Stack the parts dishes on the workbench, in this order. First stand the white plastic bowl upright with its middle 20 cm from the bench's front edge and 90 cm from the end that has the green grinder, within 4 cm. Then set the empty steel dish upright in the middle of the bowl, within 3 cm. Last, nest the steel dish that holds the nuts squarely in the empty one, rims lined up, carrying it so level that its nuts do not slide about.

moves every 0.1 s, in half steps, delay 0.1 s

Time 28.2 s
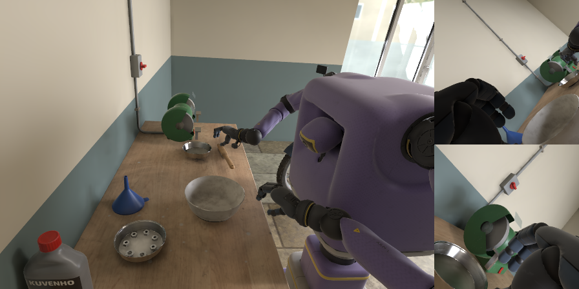C525 R511634540456578545446437555033t517516606i526565607m507565607e594590559 L542620400453574547552567448034t517485606i526435607m507435607e606595299

hold
hold
hold
R490514497
R474530496
R460546493
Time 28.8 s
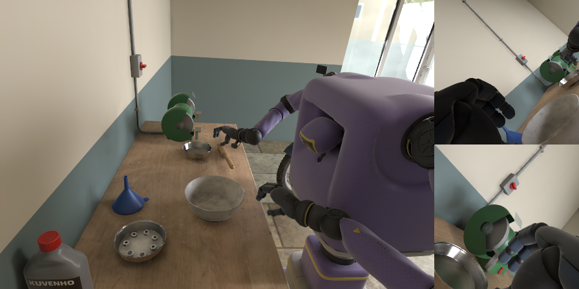C525 R510635540456578545446437555033t517516606i526565607m507565607e593591558 L543620400452574547552567448034t517485606i526435607m507435607e606595299

R454552493500498500500e470536466
R456552495e470532466
R462546499e474528468
R473538506
R481530511t500505500i500495500m500495500
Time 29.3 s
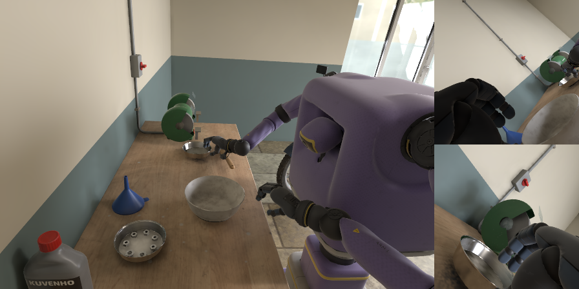C525 R498649539456578545445437555033t517516606i526565607m507565607e587600550 L542620400453574547552567447034t517485606i526435607m507435607e606595299

R487522511
R491516509t500505500i500495500m500495500
Rt500504500i500496500m500496500
Rt500506498i500495498m500497499
Rt500502500i500498500m500498500
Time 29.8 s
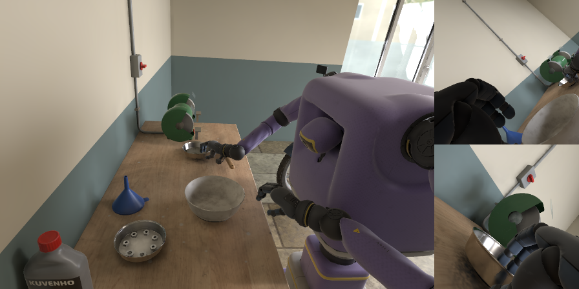C525 R495655542456578545445437555023t517521606i526559607m507559607e585603547 L542620400453574547552567448034t517485606i526435607m507435607e606595299

Rt501510498i500492498m500496499
R502498500t500501501i500496501m500496501
Rt500502501i500496501m500496501
Rt499495501i500497501m500497501
Ri500495500m500495500
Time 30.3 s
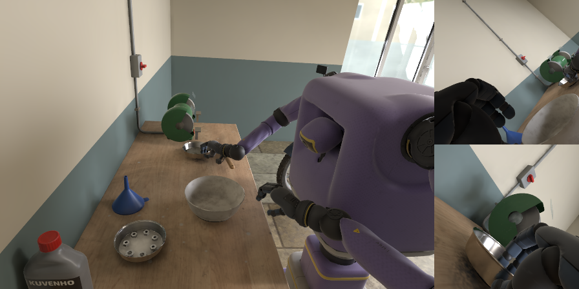C525 R495655542456578545445437555011t517526605i526553607m507553607e585603547 L542620400453574547552567447034t517485606i526435607m507435607e606595299

Ri500494500m500494500
Ri500494500m500494500
Rt500504499i500498499m500498499
Rt501513497i500494497m500497498
Rt500506500i500498500m500498500
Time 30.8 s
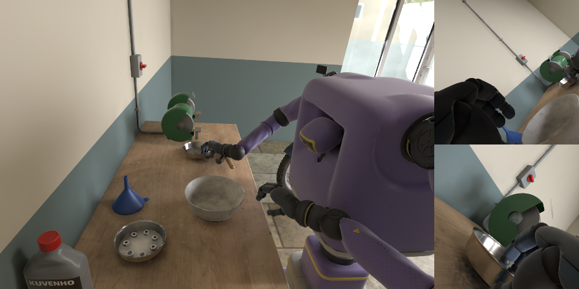C525 R495655542456578545445437555008t516523606i526546607m507546607e585603547 L542620400453574547552567448034t517485606i526435607m507435607e606595299

Rt500501501
Rt501509497i500495497m500498499
Rt503521491i500487492m500494496
Rt504529485i500482487m500491494
Rt503527487
